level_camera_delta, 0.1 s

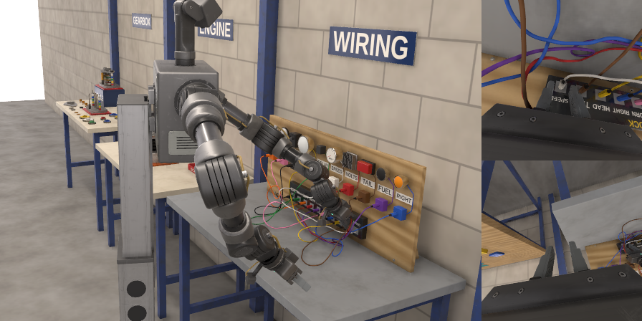R 188 728 1343, 64 71 30, -43 0 91, 30. L 430 783 1889, 57 77 30, -47 0 88, 30. Base. Camera 865, 1 27 96, 100 -3 0

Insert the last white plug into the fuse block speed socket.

R500500500 L472476484500500500500 B500500500
